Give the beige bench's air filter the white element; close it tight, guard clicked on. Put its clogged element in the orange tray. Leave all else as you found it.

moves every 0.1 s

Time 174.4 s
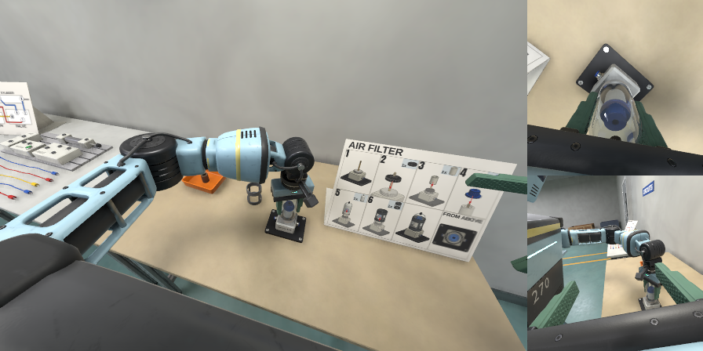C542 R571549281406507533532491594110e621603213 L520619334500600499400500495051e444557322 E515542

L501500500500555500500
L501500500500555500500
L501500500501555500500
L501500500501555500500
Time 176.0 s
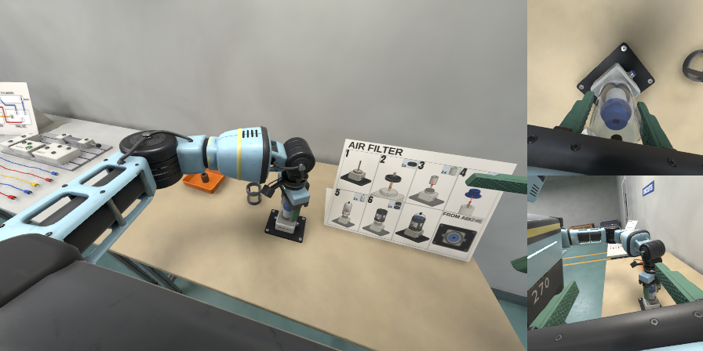C542 R571549281406507533532491594110e621603213 L520619334500600500468500595060e444556322 E515542

L499500500500456500500e500498500
L500500500500447500500
L501500500500446500500
L500500500500445500500
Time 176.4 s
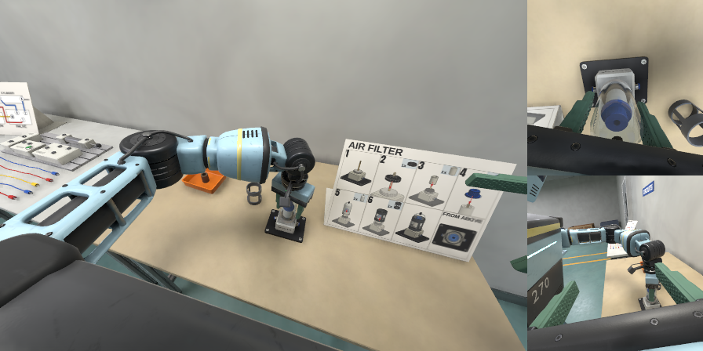C542 R571549281406507533532491594110e621603213 L520619334499600499413500550060e445556322 E515542

L500500500500445500500
L500500500500445500500
L500500500500445500500
L500499500500445500500
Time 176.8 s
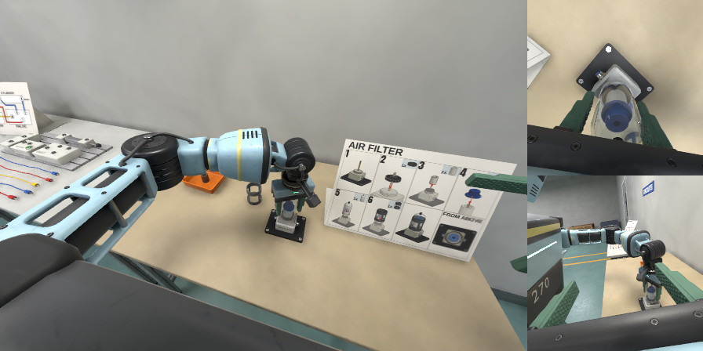C542 R571549281406507533532491594110e621603213 L520619334499600499405499469060e445557322 E515542

L500500500500445500500
L500501500500445500500
L500501500500445500500
L500500500501445500500e499500500
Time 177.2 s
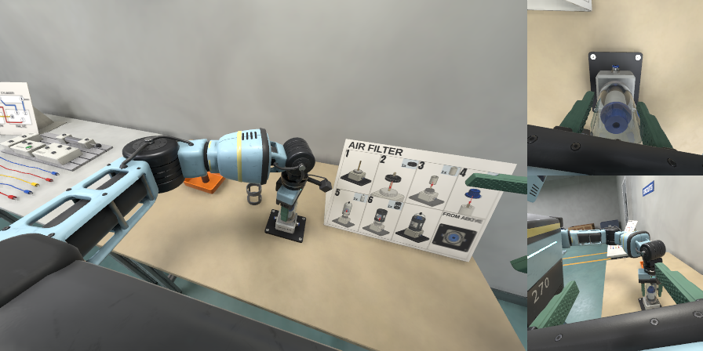C542 R571549281406507533532491594110e621603213 L520619334499600498459498409060e445559322 E515542

L500499500501445500500
L501499500500445500500
L500500500500445500500
L500501500500445500500
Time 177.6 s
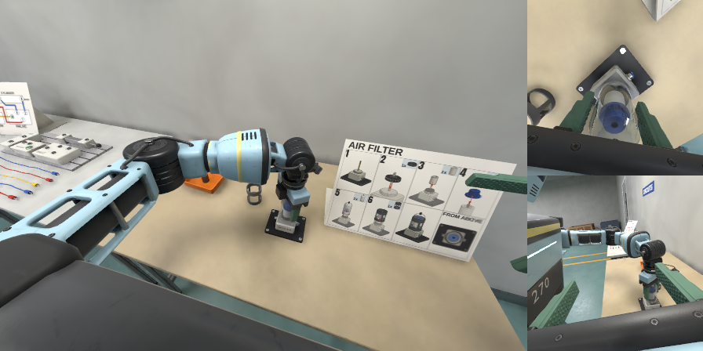C542 R571549281406507533532491594110e621603213 L520619334500600499540499408060e444560321 E515542

L500500499500445500500
L500500500500445500500
L500500500500445500500
L500501500500445500500
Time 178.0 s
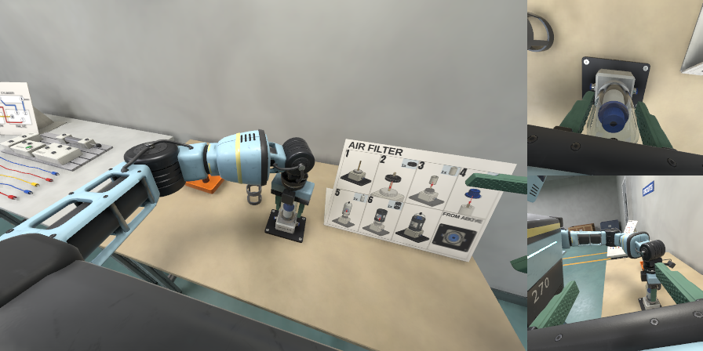C542 R571549281406507533532491594110e621603213 L520619334500600499595500468060e444562321 E515542

L501500500500445500500e501501500
L500500500500445500500
L500500500500445500500
L500500500500445501500
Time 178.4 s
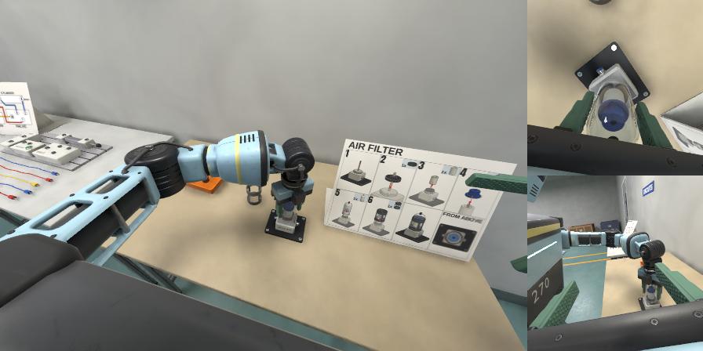C542 R571549281406507533532491594110e621603213 L520619334501600499588500548060e444563321 E515542

L500500500500445501500
L500500500500445500500
L500500500500449500500
L500500500500468500500
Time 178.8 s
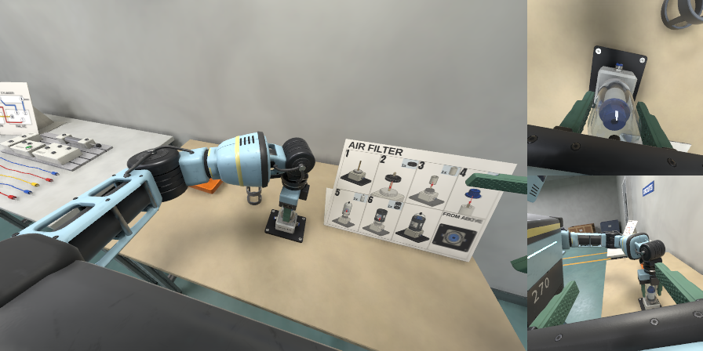C542 R571549281406507533532491594110e621603213 L520619334500600499534501594060e444565320 E515542

L500500499500488500500
hold
L500500500
L500500501500501500460
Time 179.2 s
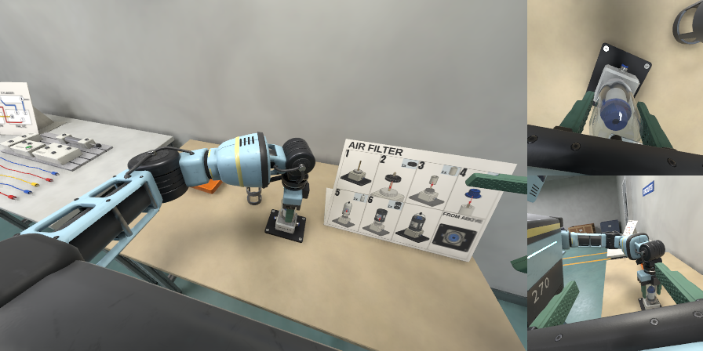C542 R571549281406507533532491594110e621603213 L520619333500600499515501599060e444565320 E515542

L500500500500501500460
L500500500500500500460
L500500500500500500490
L500500500500504500490
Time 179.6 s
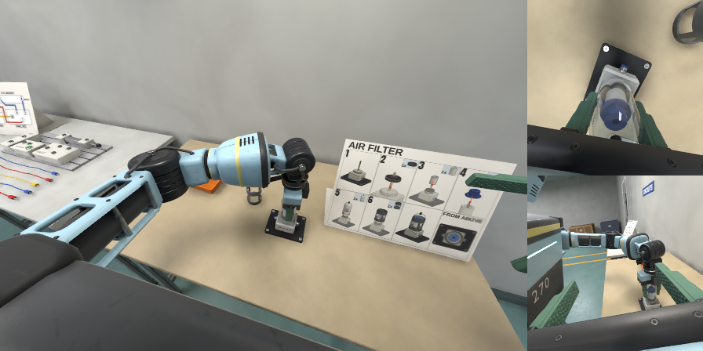C542 R571549281406507533532491594110e621603213 L520619333500600499516501599051e444565320 E515542

L500500500500523500490
L501500500500544500500
L501500501500553500500
L501500501500555500500
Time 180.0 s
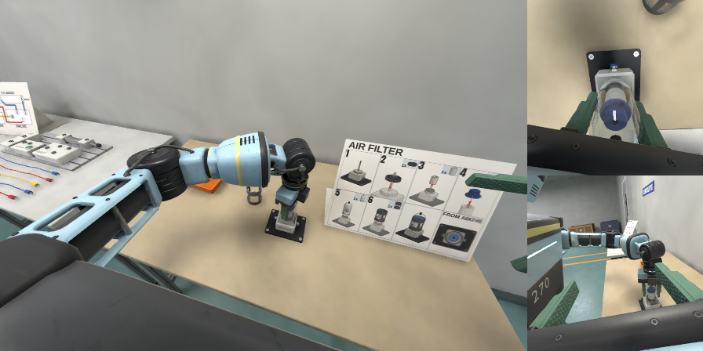C542 R571549281406507533532491594110e621603214 L520619333500600499565501576051e445564321 E515542

L501500501500555500500
L501500502500555500500
L502500502500555500500
L502500502500555500500
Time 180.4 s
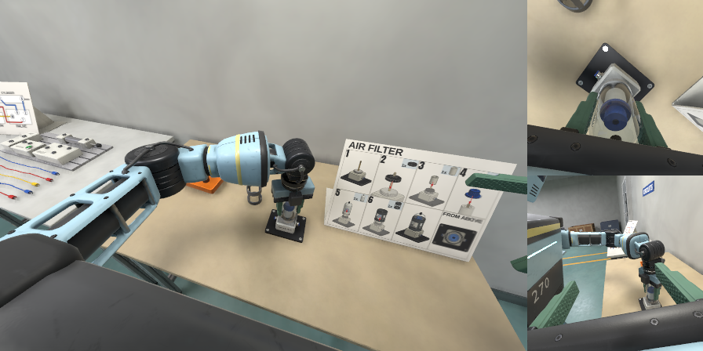C542 R571549281406507533532491594110e621603214 L520619333500600499599500514051e444562321 E515542

L502500502500555500500
L503500502500555500500
L503500502500555500500
L504500502500555500500
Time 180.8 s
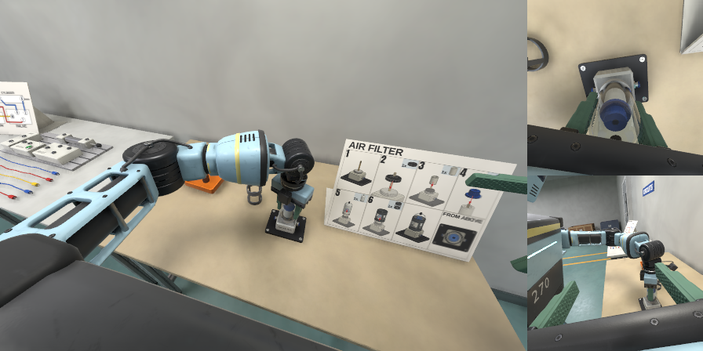C542 R571549281406507533532491594110e621603214 L520619333500600499570500429051e444561322 E515542

L504500502500555500500
L504500501500556500500
L505500501500556500500
L505500500500555500500
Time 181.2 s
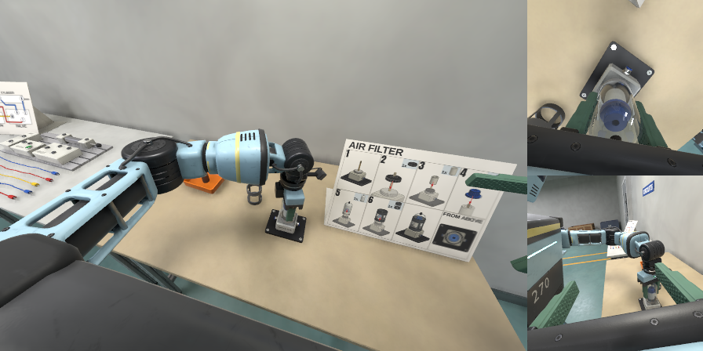C542 R571549281406507533532491594110e621603214 L519620334499600499494499400051e444559322 E515542

L505500500500555500500
L505500500499556500500
L505500499499556500500
L504500499499555500500
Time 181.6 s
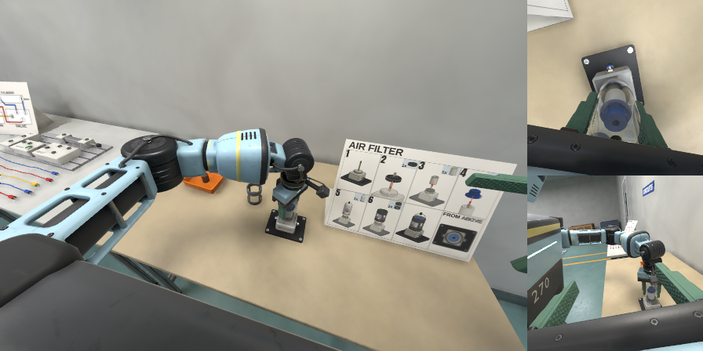C542 R571549281406507533532491594110e621603213 L519620334499600499422499437051e444558322 E515542

L504500498499555500500
L504500498500556500500
L503500498500556500500
L503500498499555500500
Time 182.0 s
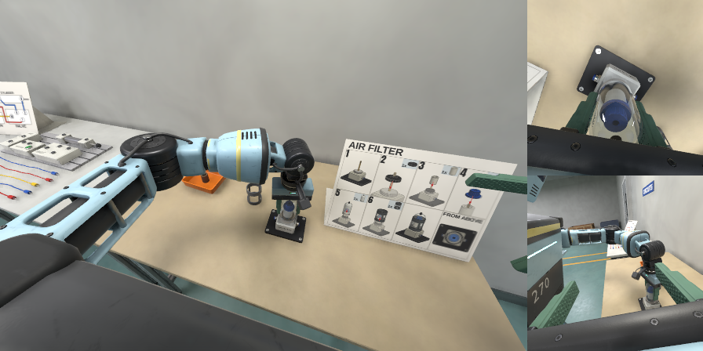C542 R571549281406507533532491594110e621603213 L520620334500600500401500516051e444557322 E515542

L503500498500555501500
L502500498500555501500
L502500498500555501500
L501500499500552501500
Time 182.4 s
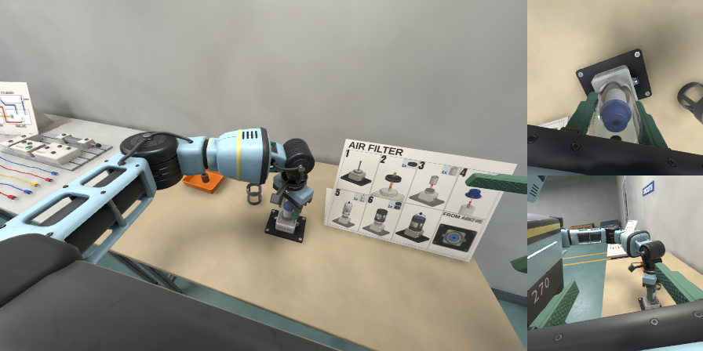C542 R571549281406507533532491594110e621603213 L520620334500600500444500583051e445556322 E515542

L501500499500533501500
hold
hold
hold
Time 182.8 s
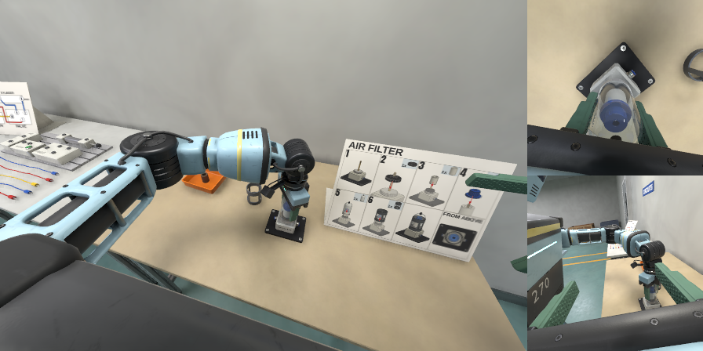C542 R571549281406507533532491594110e621603213 L520620334500600499471501596051e445556322 E515542

L501500500500500500515
L501500500500500500509
hold
hold
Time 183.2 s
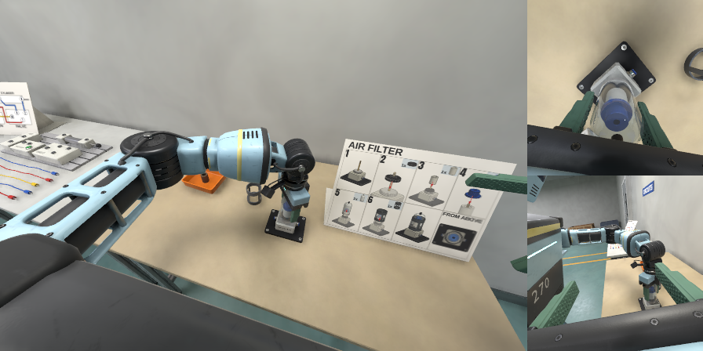C542 R571549281406507533532491594110e621603213 L520620334500600499471501596060e445556322 E515542

hold
hold
L500500500500488501500
L500500500500466500500e501497500
L500500499500450500500
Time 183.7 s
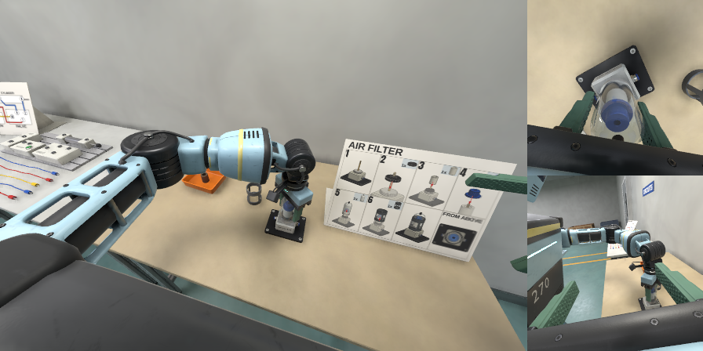C542 R571549281406507533532491594110e621603214 L520620334500600500441500581060e445556322 E515542

L499500500500445500500
L500501500500445500500
L500500500500445500500
L500500500500445500500
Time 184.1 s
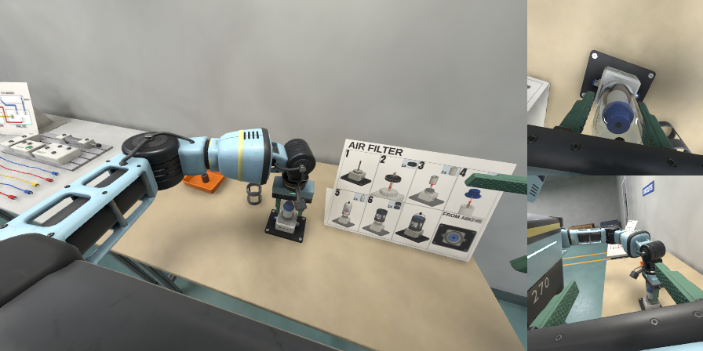C542 R571549281406507533532491594110e621603213 L520620334499600499402499520060e445557322 E515542

L500500500500445500500
L500500500500445500500
L500500500500445500500
L500500500500445500500
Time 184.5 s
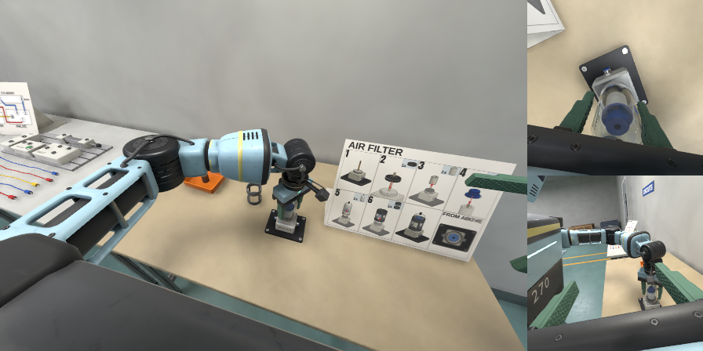C542 R571549281406507533532491594110e621603213 L520620334499600499426499433060e445558322 E515542

L500500500501445500500
L500500500501445500500
L500500500500445500500
L500500500500445500500e499500500
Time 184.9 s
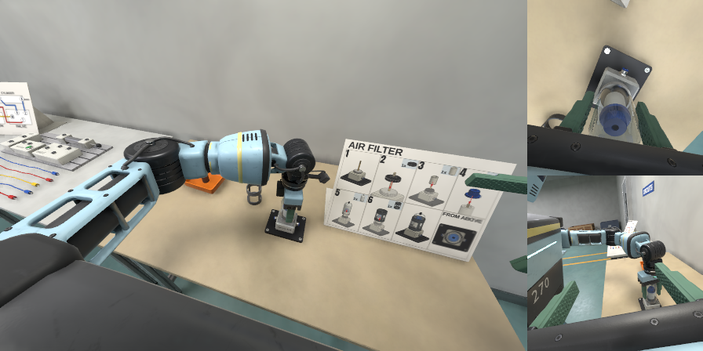C542 R571549281406507533532491594110e621603214 L520620334499600499489499401060e445560321 E515542

L500500500500445500500
L500500500500445500500
L500500500500445500500
L500500500500445500500
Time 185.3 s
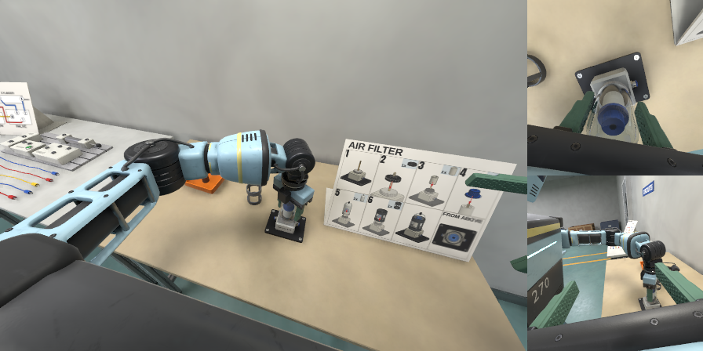C542 R571549281406507533532491594110e621603213 L520620334500600499573499432060e445560321 E515542

L500500500501445500500
L500500500501445500500
L500500500500445500500
L500500500500445500500
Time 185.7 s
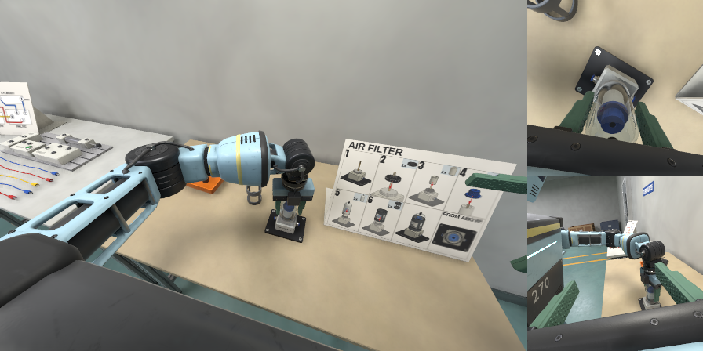C542 R571549281406507533532491594110e621603213 L520620334500600499600500509060e444562321 E515542

L500501500500445500500
L500501499500445500500e500502500
L500500500500445500500
L500499500500446500500
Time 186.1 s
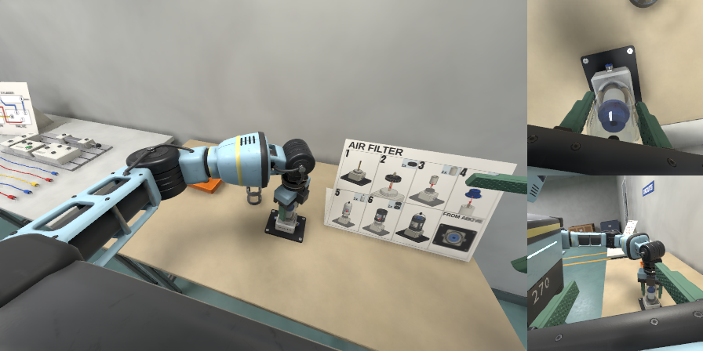C542 R571549281406507533532491594110e621603213 L520620334500600500561500579060e444564321 E515542

L500500500500446500500
L500500500500457500500
L500501500500479500500
L500500500
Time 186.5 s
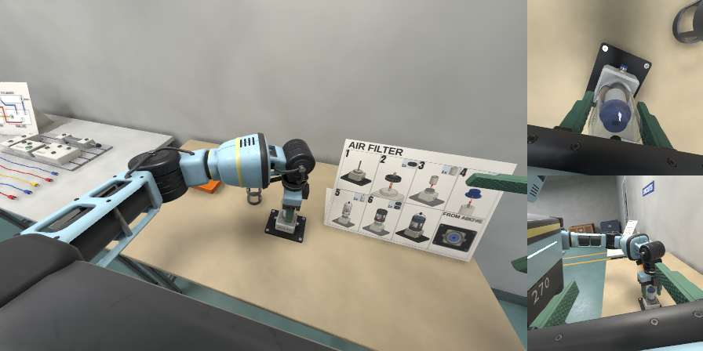C542 R571549281406507533532491594110e621603213 L520620334500600500516500599060e444566320 E515542

hold
hold
L500500500500500500460
L500500500500500500460
L500500500500500500460
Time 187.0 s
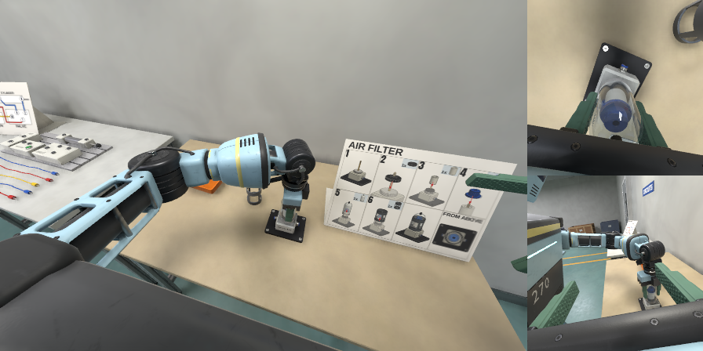C542 R571549281406507533532491594110e621603213 L520620333500600500516500599051e444566320 E515542

L500500500500500500490
L500500500500513500490
L500500500500535500490
L500500501500550500500
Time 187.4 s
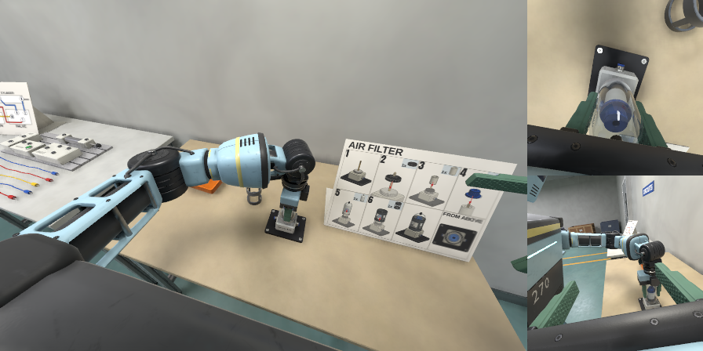C542 R571549281406507533532491594110e621603213 L520620333500600500539500592051e444565321 E515542

L500500501500554500500
L500500501500554500500
L501500502500555500500
L501500502500555500500
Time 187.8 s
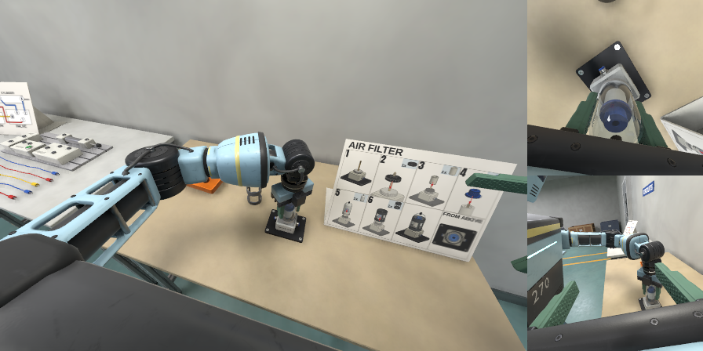C542 R571549281406507533532491594110e621603214 L520620333500600499594500533051e444563321 E515542

L501500502500555500500
L502500503500555500500
L503500503500555500500
L503500503500555500500
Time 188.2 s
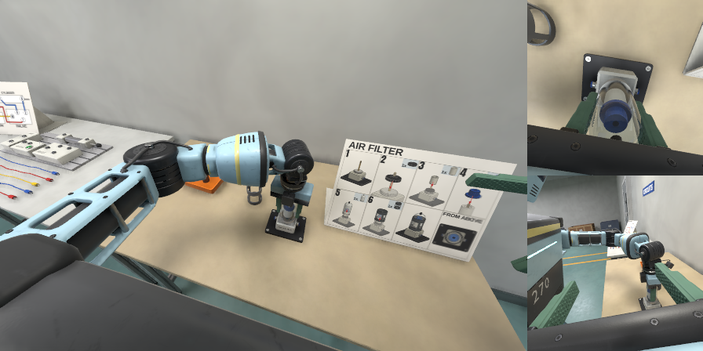C542 R571549281406507533532491594110e621603214 L520620333500600499588499453051e444561322 E515542

L504500503500555500500
L504500502500555500500
L504500502500555500500
L505500501500555500500
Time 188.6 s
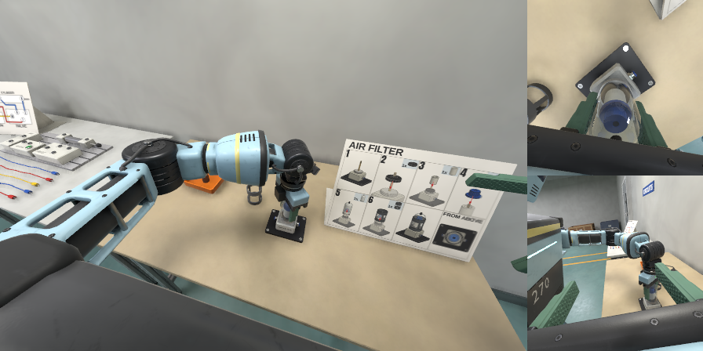C542 R571549281406507533532491594110e621603214 L519620333500600499525499403051e444560322 E515542

L505500501500555500500
L505500500500556500500
L505500500500556500500
L505500499500555500500
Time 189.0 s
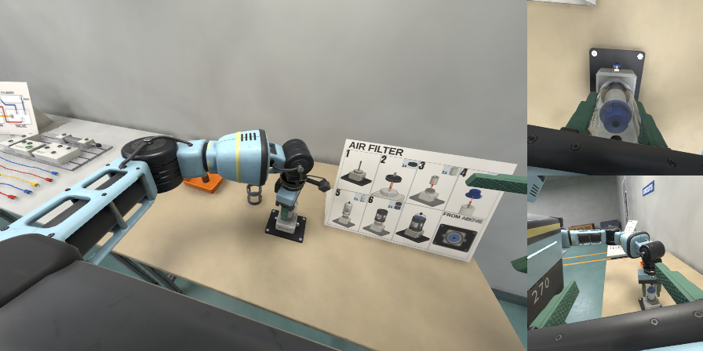C542 R571549281406507533532491594110e621603213 L519620334499600499454499411051e444559322 E515542

L505500499500555500500
L505500498500555500500
L504500498499555500500
L504500498499556500500
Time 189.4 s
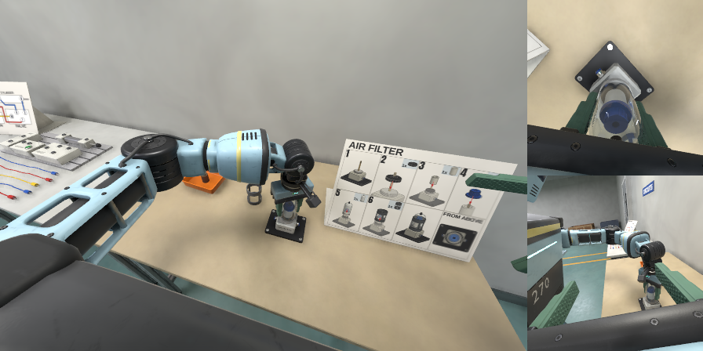C542 R571549281406507533532491594110e621603213 L519620334499600500404499474051e445558322 E515542

L503500498499556500500
L503500498499556500500
L502500498499555500500
L502500498500555500500
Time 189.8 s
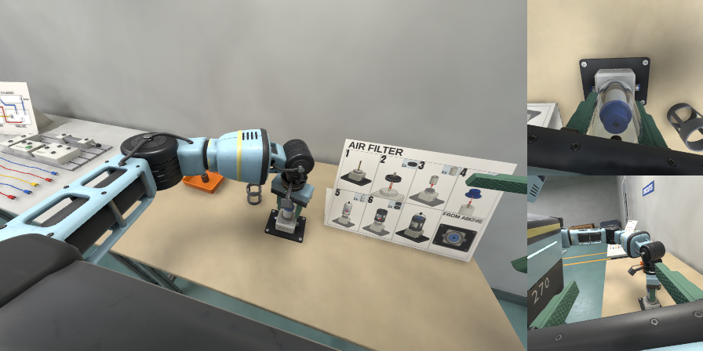C542 R571549281406507533532491594110e621603213 L520620334500600500422500562051e445557322 E515542

L501500498500555501500
L501500498500543501500
L500500499500521501500
hold
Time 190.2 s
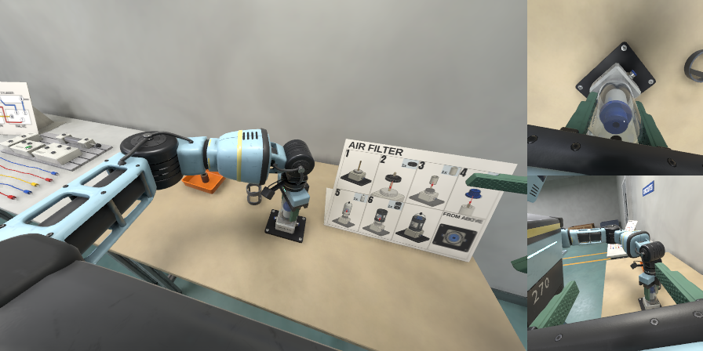C542 R571549281406507533532491594110e621603213 L520620334500600500470500596051e445556322 E515542

hold
L500500499500500501514
L500500499500500501509
hold
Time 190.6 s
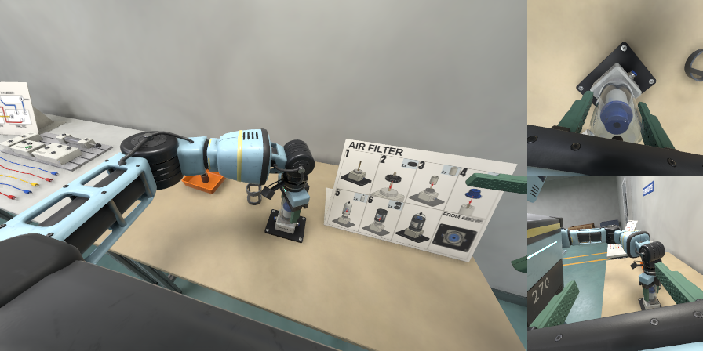C542 R571549281406507533532491594110e621603213 L520621333500600499471500596060e445556322 E515542

L500500501
L500500501500497500500
L500500500500479500500e500497500
L500500500500460500500
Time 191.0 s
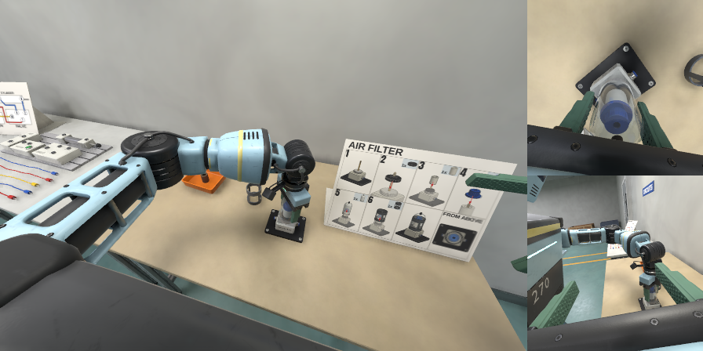C542 R571549281406507533532491594110e621603213 L520621333499600499458500591060e445556322 E515542

L500500500500452500500
L499500499500450500500
L499500500500450500500
L500500500500450500500
